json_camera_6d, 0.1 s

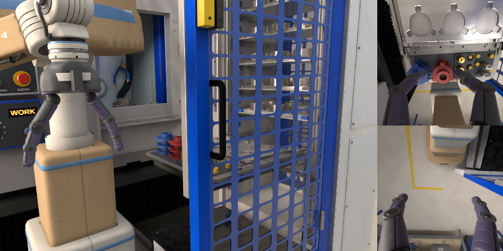R -189 42 485, 2 98 17, 81 -12 58, 126, tips 0 -74 146, 0 74 147. L 9 -45 1082, 3 98 17, 59 12 -80, 58, tips 0 38 146, 0 -37 147. Base. Camera 304, -2 -98 -17
{"right": {"position": [-0.189, 0.042, 0.485], "rotation": [-0.589, -0.128, 0.798, 0.808, -0.118, 0.578], "gripper": 0.126, "thumb": [0.000, -0.074, 0.146], "index": [0.000, 0.074, 0.147]}, "left": {"position": [0.009, -0.045, 1.082], "rotation": [0.809, -0.121, 0.576, 0.588, 0.125, -0.799], "gripper": 0.058, "thumb": [0.000, 0.038, 0.146], "index": [0.000, -0.037, 0.147]}, "base": [0.000, 0.000, 0.000]}

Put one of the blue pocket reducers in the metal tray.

{"right": {"position": [-0.190, 0.042, 0.486], "rotation": [-0.590, -0.129, 0.797, 0.808, -0.118, 0.578], "gripper": 0.126, "thumb": [0.000, -0.074, 0.146], "index": [0.000, 0.074, 0.147]}, "left": {"position": [-0.008, -0.042, 1.089], "rotation": [0.809, -0.121, 0.575, 0.587, 0.125, -0.800], "gripper": 0.058, "thumb": [0.000, 0.037, 0.146], "index": [0.000, -0.037, 0.147]}, "base": [0.000, 0.000, 0.000]}
